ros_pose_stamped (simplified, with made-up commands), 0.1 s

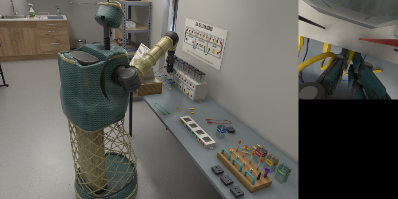R 895 148 146, 3 -1 -100, -35 -94 -1, 12. Base. Camera -792 -1291 957, 62 63 -46, 73 -68 5
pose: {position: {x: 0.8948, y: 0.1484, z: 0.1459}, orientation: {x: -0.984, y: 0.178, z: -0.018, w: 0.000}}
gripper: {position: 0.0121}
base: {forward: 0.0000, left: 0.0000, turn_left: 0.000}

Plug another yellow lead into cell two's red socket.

pose: {position: {x: 0.8960, y: 0.1474, z: 0.1467}, orientation: {x: -0.984, y: 0.178, z: -0.022, w: 0.000}}
gripper: {position: 0.0064}
